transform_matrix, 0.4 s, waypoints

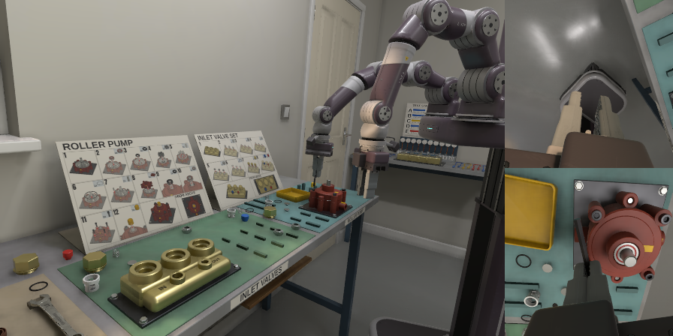R 520 84 133, 1 0 -100, -99 14 -1, 5. L 363 368 151, 0 -1 -100, 52 -85 1, 19. Base. Camera 453 1260 378, 26 -94 -20, -96 -28 5
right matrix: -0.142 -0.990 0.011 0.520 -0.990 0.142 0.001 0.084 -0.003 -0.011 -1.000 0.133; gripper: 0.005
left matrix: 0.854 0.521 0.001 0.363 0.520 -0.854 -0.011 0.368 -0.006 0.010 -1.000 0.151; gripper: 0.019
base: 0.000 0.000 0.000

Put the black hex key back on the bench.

right matrix: 0.324 -0.946 0.010 0.513 -0.946 -0.324 0.006 0.070 -0.002 -0.012 -1.000 0.162; gripper: 0.000
